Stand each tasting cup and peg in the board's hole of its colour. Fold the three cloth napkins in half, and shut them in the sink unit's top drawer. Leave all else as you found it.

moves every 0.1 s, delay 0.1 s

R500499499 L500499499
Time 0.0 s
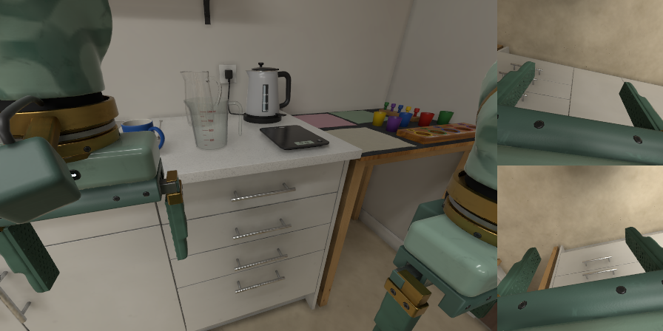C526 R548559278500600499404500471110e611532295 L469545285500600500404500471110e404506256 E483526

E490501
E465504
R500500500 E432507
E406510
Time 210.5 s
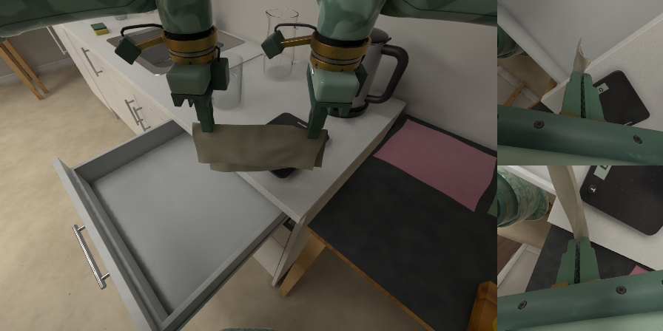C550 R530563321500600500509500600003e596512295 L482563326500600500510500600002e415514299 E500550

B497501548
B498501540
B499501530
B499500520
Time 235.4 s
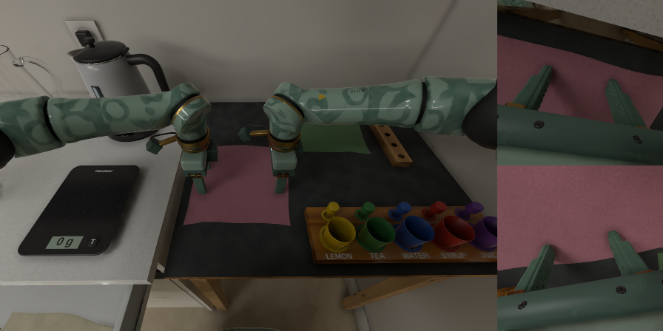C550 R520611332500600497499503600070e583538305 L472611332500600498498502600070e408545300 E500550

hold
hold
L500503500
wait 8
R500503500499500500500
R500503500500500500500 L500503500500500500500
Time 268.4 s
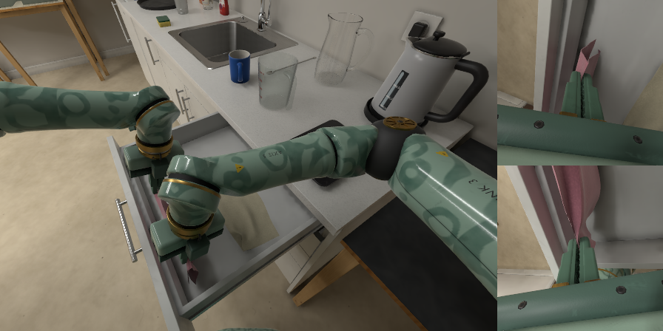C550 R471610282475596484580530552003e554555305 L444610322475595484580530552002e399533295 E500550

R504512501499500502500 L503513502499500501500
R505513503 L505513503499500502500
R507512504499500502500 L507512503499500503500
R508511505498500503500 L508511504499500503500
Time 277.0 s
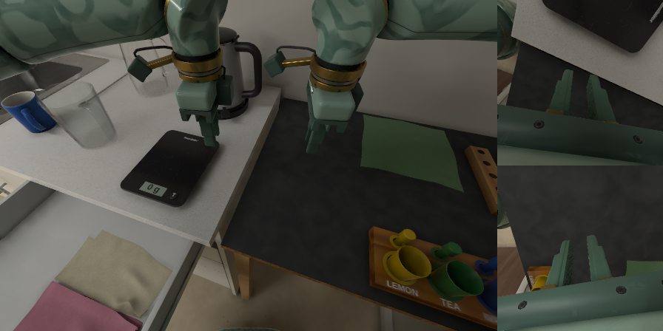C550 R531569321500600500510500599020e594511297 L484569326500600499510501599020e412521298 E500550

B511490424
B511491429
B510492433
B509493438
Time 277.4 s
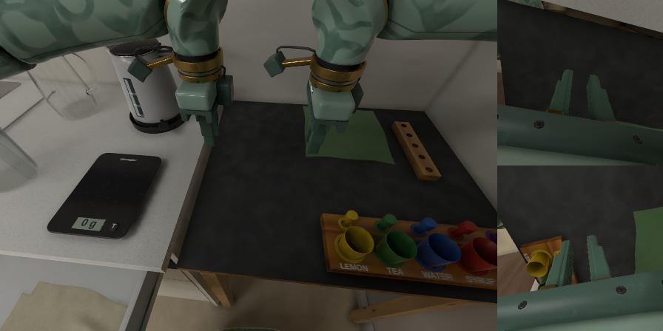C550 R531569321500600500510500599020e595511296 L484569326500600499510501599020e413521298 E500550

B508493444
B507494450
B507495457
B506496465
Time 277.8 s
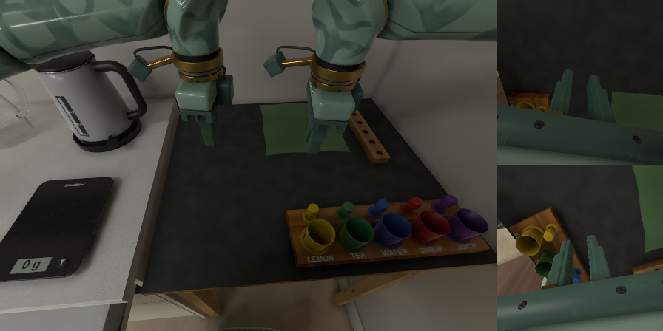C550 R531569321500600500510500599020e595511296 L484569326500600499510501599020e413521300 E500550

B504497473
B503498481
B501499490
hold
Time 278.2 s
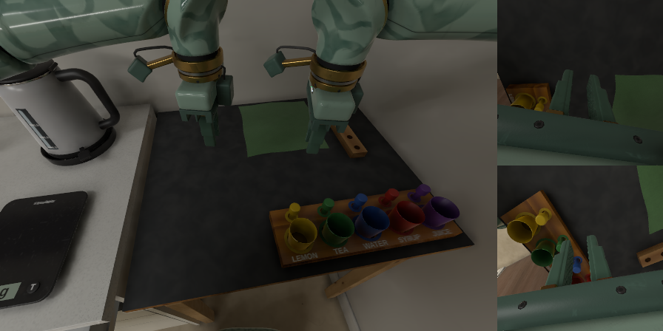C550 R531569321500600500510500599020e597511295 L484569326500600499510501599020e415521301 E500550

hold
hold
hold
R502503504500499500500 L503503503500499500500
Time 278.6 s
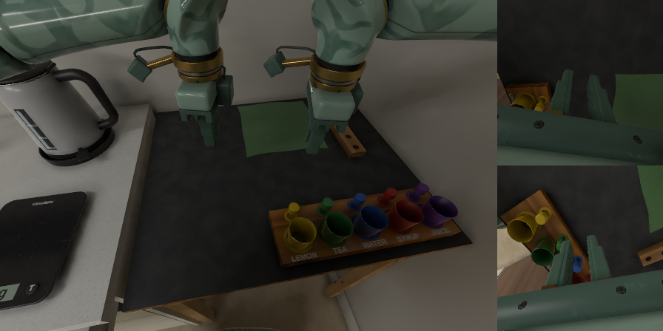C550 R531569321500600500510500599020e597511295 L484569326500600499510501599020e416521301 E500550

R503507510500498500496 L505507507500498500496
R504512518500496500500 L509513513500496500500
R505516523500495500494 L512517517500495500493
R506518525500495500500 L513518518500495500500
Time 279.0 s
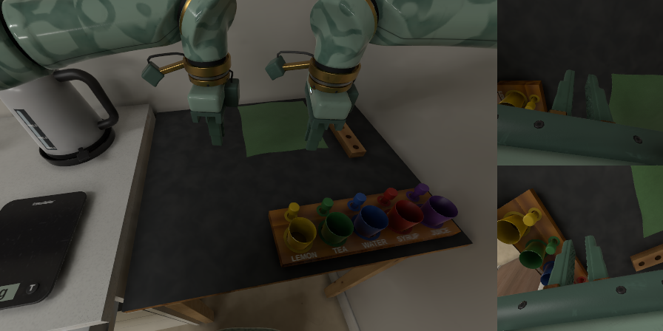C550 R532573327500600500506500600012e597513296 L487574330500600499506501600013e419523303 E500550

R507518525501495500500 L513518519501494500497
R507517525501495500500 L513518518501494500500
R506517525500495499496 L513518518501495500500
R506518525500494499500 L513519519501495499500
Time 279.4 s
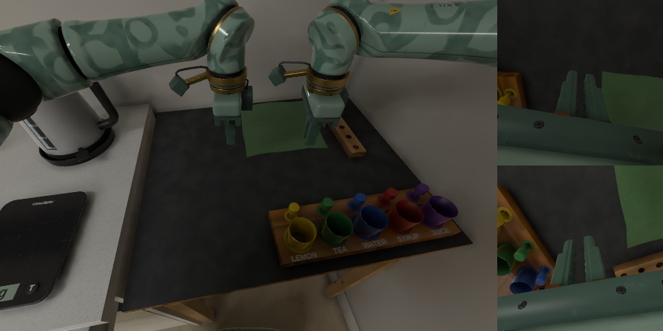C550 R535582338500600499498501600006e594517298 L492582338499600499497501600010e427528306 E500550

R506517526501494500500 L513518519501494499497
R506517525501495500500 L513518518501494500500
R506517525501495500494 L513518518501495500495
R506518524501494500500 L513519517501495500500
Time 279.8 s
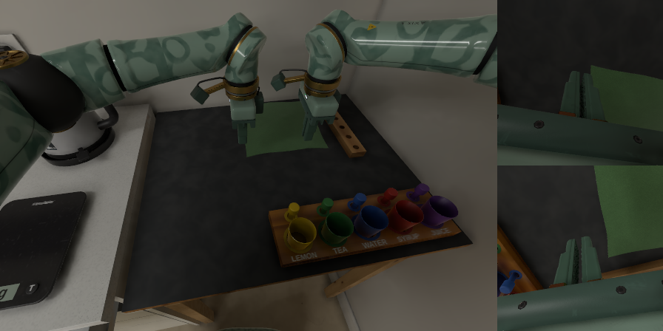C550 R537590350500600499490501599000e590522301 L498590347500600499489501599000e436533307 E500550

R506520523501495500500 L511521517501494500500
R506522521501497500500 L509523515
R505524518500498500500 L507524513
R504525514 L505524512
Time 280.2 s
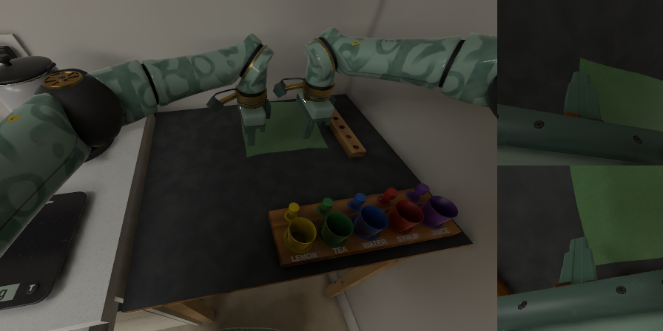C550 R540600360500600499483501599000e584529304 L503600354500600499483501598000e447539307 E500550

R502524510 L504522509
R501518506 L503517506
R501511504 L502511504
R501505501
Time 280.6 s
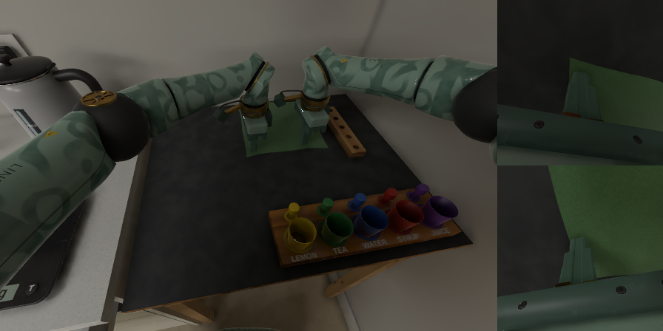C550 R541609364500600499483501599000e579536306 L504609358500600500483500598000e454545305 E500550

hold
hold
hold
L499500500
R500500500 L500501500
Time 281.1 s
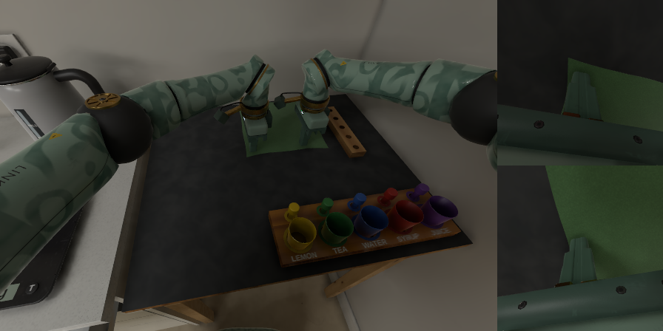C550 R542610364500600500483500599000e579537306 L504610358500600500483500599000e455546305 E500550

R500501500 L500501499
R499502499 L500501499
L500501500
R500501499 L500502499
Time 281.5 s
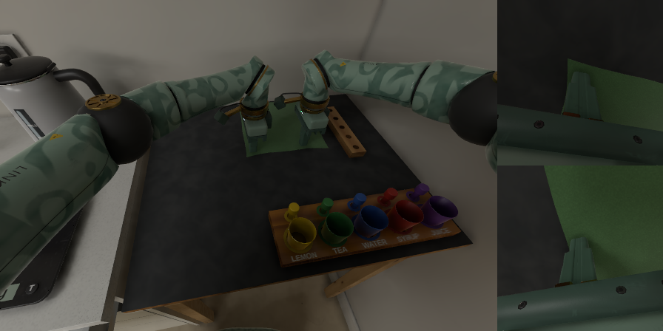C550 R541611364500600500483500599000e579537306 L504611358500600500483500598000e455546305 E500550

R500502500
R500502500 L500501500
R500502499 L500501500
R500502497 L500502497
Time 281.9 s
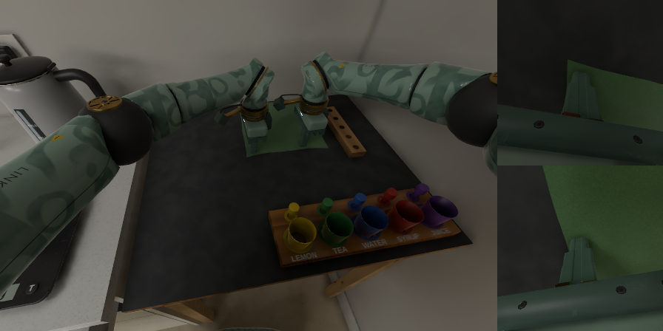C550 R541612365500600500483500599000e579538306 L504611358500600500483500598000e456547305 E500550

R499503495 L499502496
R498503492 L498502492
R498502489 L498502489
R497502486 L497502486
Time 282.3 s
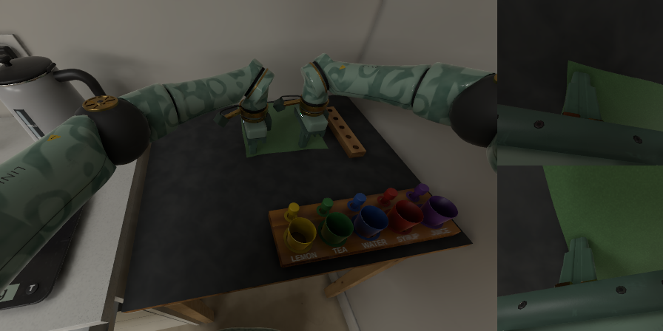C550 R541612363500600500483500599000e580537306 L504612357500600501483499599000e453547305 E500550

R497502485 L496502485
R496502485 L496502485
R496502485 L496502485
R496502485 L495502485
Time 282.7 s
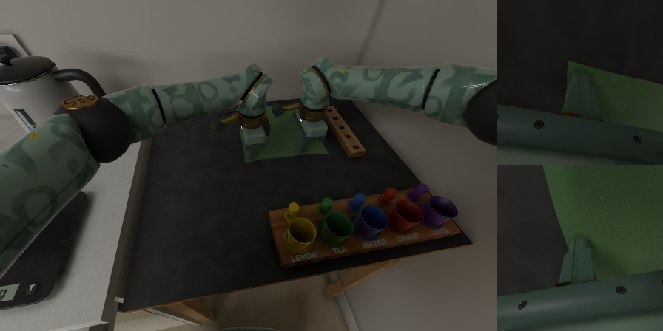C550 R540611358500600501483499599000e584536305 L503612352500600501483499599000e446547306 E500550

R496502485 L495502484
R495502485 L495502485
R495502484 L495502485
R496502484 L495502485
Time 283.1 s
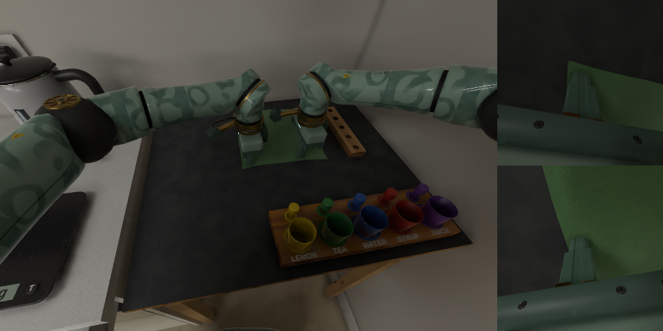C550 R538611353500600501483499599000e587535304 L501611346500600501483499598000e440547306 E500550

R496502485 L495502485
R495502485 L495502484
R495502484 L495502484
R496502484 L495502485
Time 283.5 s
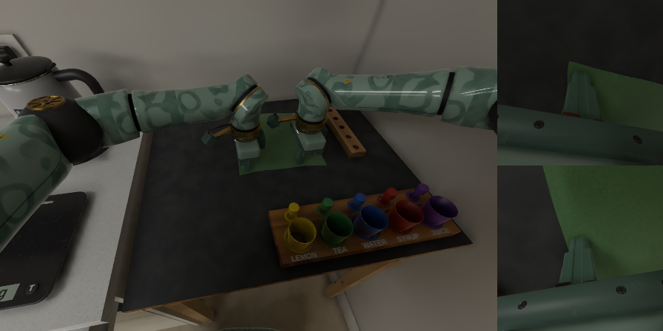C550 R536611347500600500483500599000e589535303 L499611340500600501483499598000e435547306 E500550

R496502485 L495502485
R496502485 L496502485
R497502485 L496502485
R497502485 L496502485
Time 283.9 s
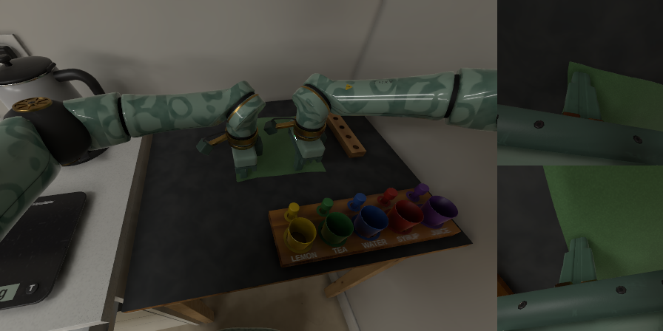C550 R534611341500600500483500599000e591534302 L498611335500600501483499599000e431548306 E500550

R497502485 L497502485
R498502485 L497502485
R498502485500499500500 L497502485
R499502485 L498502485
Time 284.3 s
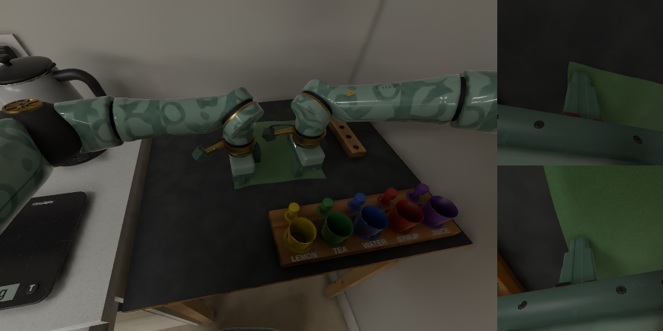C550 R533611335500600500483500599000e592534302 L496611329500600501483499598000e428548305 E500550

R499502485499500500500 L499502485
R500502487 L499502486
R500502488 L499502488
R500502490 L499502490
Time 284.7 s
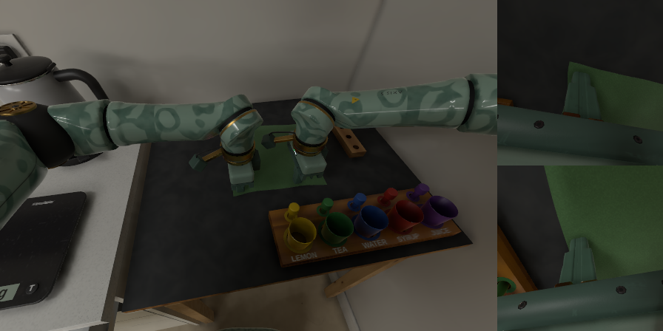C550 R533611330500600501483499599000e594534301 L496611324500600501483499599000e426548305 E500550

R500502493 L499502493
hold
L500502497
hold
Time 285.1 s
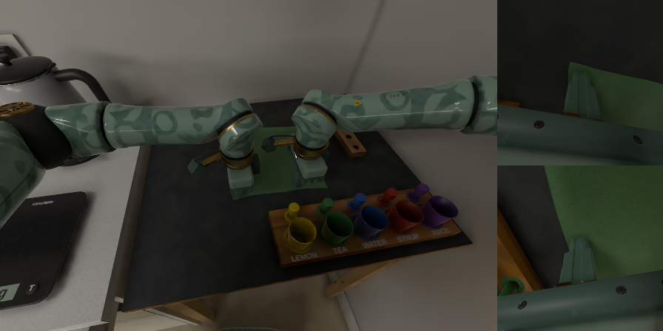C550 R533611328500600501483499599000e595534300 L496611321500600501483499598000e425549304 E500550

hold
R501497498499500500510 L500498498499500500510
R501493499498500500527 L499493499499500500526
R502489506 L499489506
R504488513499500500509 L499488512500500500510
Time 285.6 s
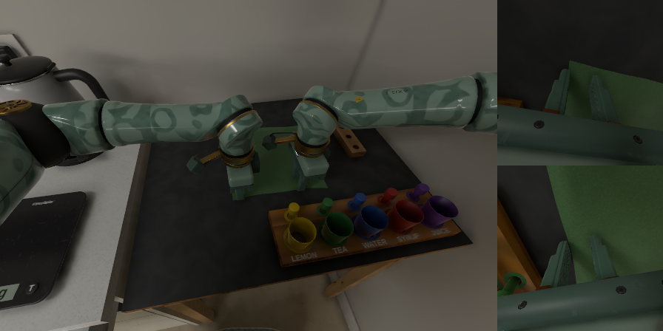C550 R533609328500600499483501599027e595533300 L496609322500600500483500599026e425548305 E500550

R505492519 L499492517
R506496521500500499510 L499496520500500500511
R507499522 L498498521
R508499522500500500510 L498498521500500500509
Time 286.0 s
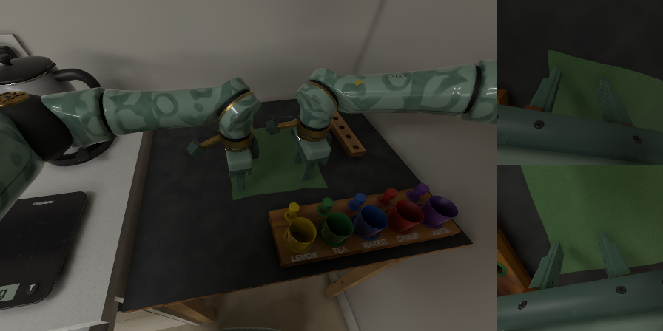C550 R535606337500600498483502598046e594531301 L495607330500600499483501599047e426545305 E500550

R507499521 L498499521
R507499522501500500510 L498499521501500500511
R507499522 L498499521
R506500522500500500504 L498500521501500500503
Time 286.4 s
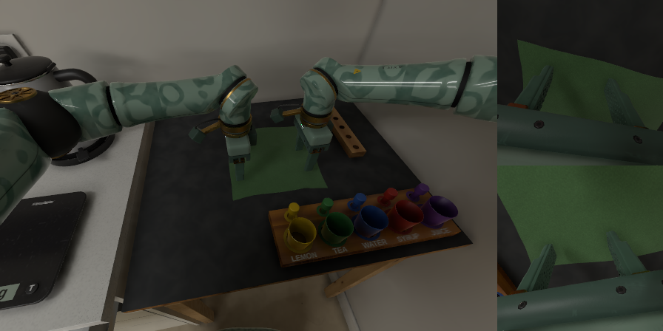C550 R539606347500600498483502598066e591531302 L494606339500600500483500599067e429544306 E500550

R505504519 L499504518
R503508515 L498509514
R501508510 L498509509500500500500
R499507506501500499500 L499506505
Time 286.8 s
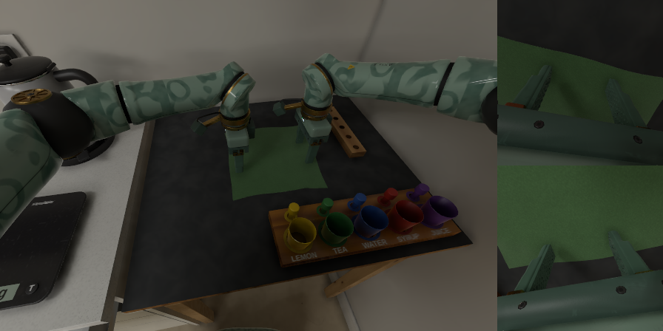C550 R540609355500600497483503598070e586534304 L493609347500600500483500599070e433545306 E500550

L500503501
hold
hold
hold
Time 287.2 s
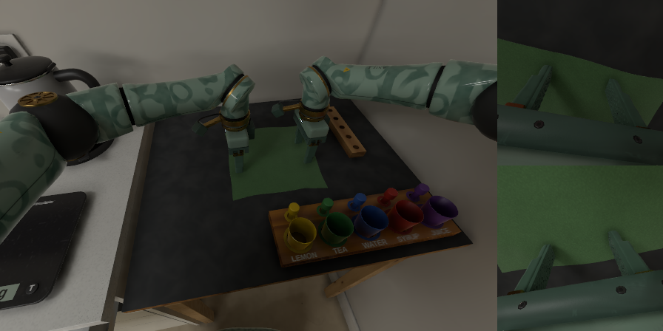C550 R540610356501600498483502598070e584535304 L493610348500600500483500599070e434546306 E500550

R500501499 L500501500
R500502499 L500502500
R500503499 L500502499
R500503500 L500503499
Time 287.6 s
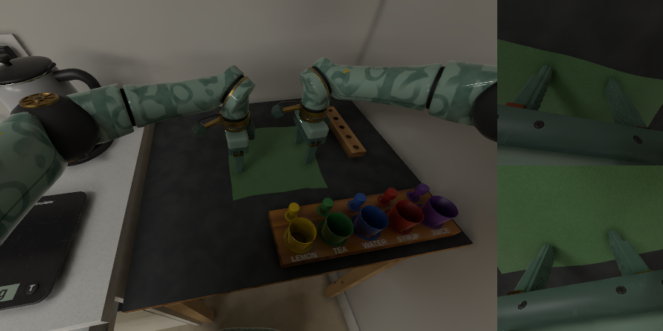C550 R540611356501600498483502599070e584535304 L493611348500600500483500599070e434546306 E500550

R500503500 L499503500
R500503499 L499503500
R500504499 L500504500
hold
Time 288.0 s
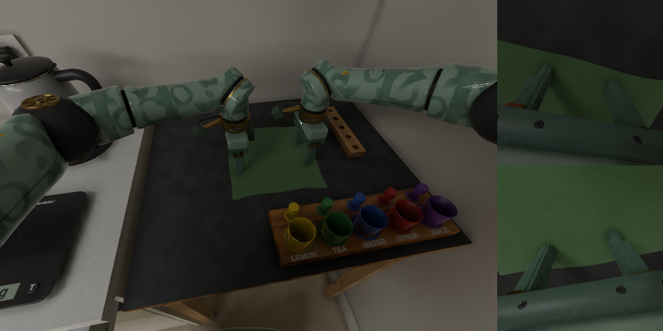C550 R540612356500600499483501599070e584536305 L493612348500600500483500599070e435547307 E500550

hold
L499503500
hold
R500503499
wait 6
R500504499499500500491 L500503500500500500492
hold
R500503499 L499503500500500500492
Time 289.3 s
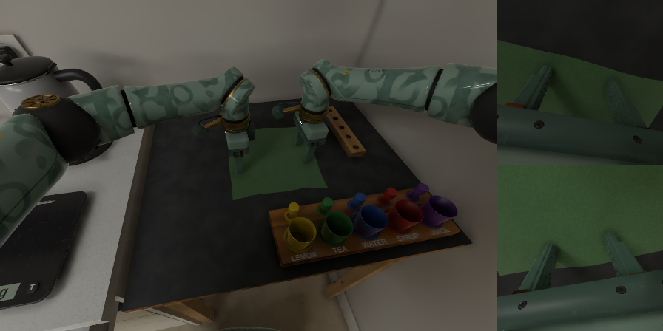C550 R540612356500600499483501599062e585536305 L493612348500600500483500599063e435547307 E500550

hold
R500504499500500500491 L499504500500500500490
hold
L500503500
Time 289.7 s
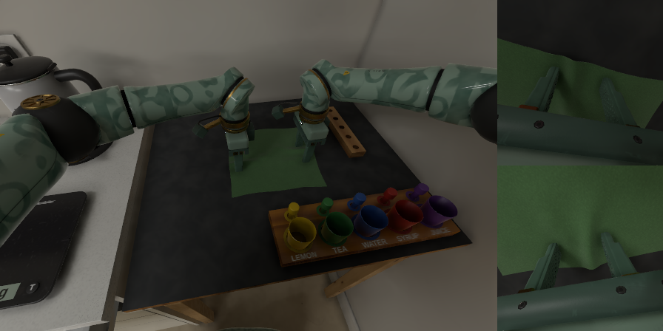C550 R540612356500600499483501599053e585536305 L493612348500600500483500599054e434547307 E500550

R500503500
R500503500499500500493 L500503500500500500492
hold
hold
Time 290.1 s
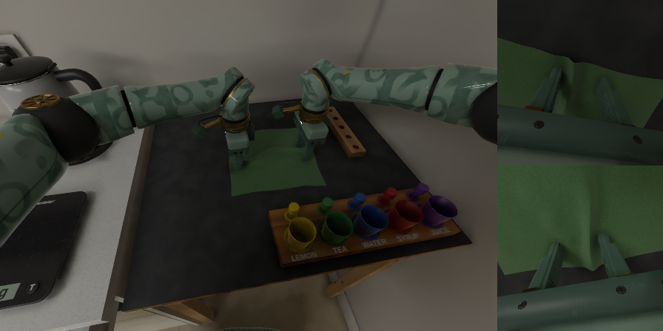C550 R540612356500600498483502599046e585536305 L493612348500600500483500598047e435547306 E500550

R500504499
R500504499500499499490 L499503500500500500490
R500503499500499499490 L500504500500500500490
hold
L499503500
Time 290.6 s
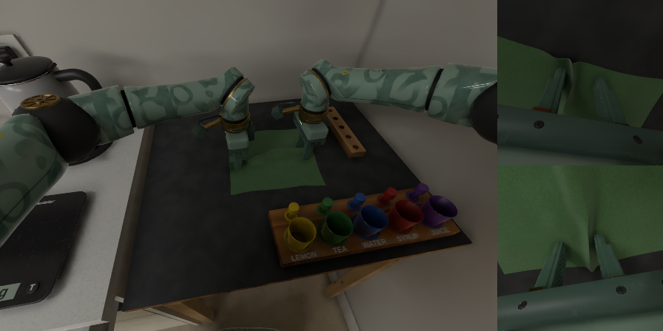C550 R540612356500600499482501598037e585536305 L493612348500600500483500598038e435547307 E500550

R501504500499500500493 L499503500500500500493
hold
hold
L500504500
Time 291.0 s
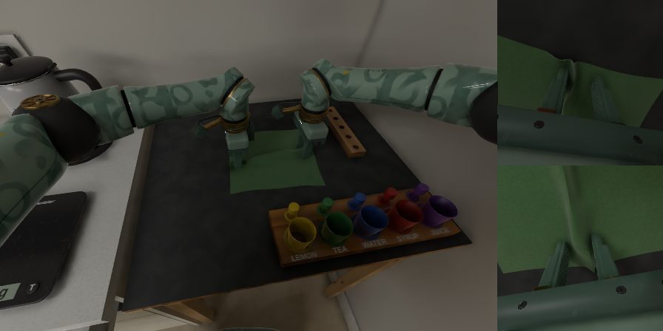C550 R540612356500600498482501598030e584536305 L493612348500600500483500598031e434547306 E500550

R500503499500500500490 L500503500500500500490
R500504499500500500490
hold
hold
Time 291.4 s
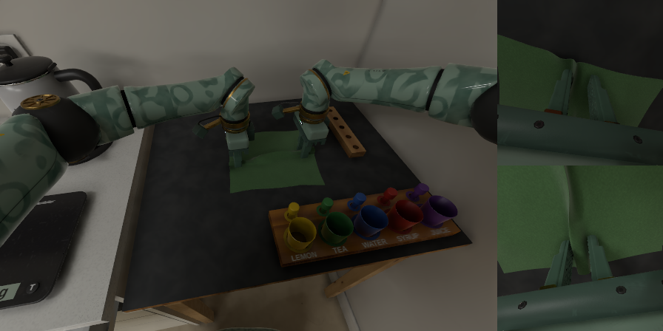C550 R540612356500600499482501598021e585536305 L493612348500600500483500598022e434547307 E500550

R500503499499500499492 L500504500500500500490
L500504500500500500490
hold
R500504500500500500500 L499503501
R500504500500500500493 L499503501500500500493
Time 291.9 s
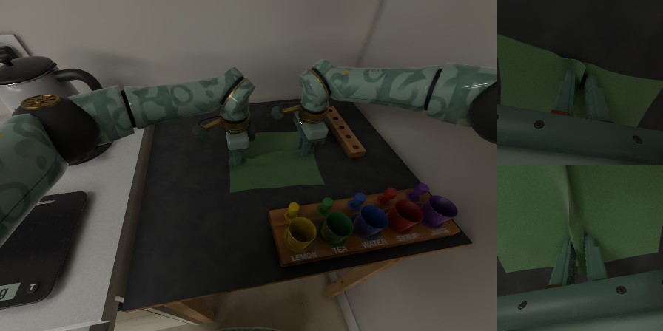C550 R540612356500600498483502598014e584536305 L493612348500600500483500598014e434547307 E500550

R501504499500500500493 L499503501500500500493
R501504499499500500495
R501504499499500500495
R501504499499500500495
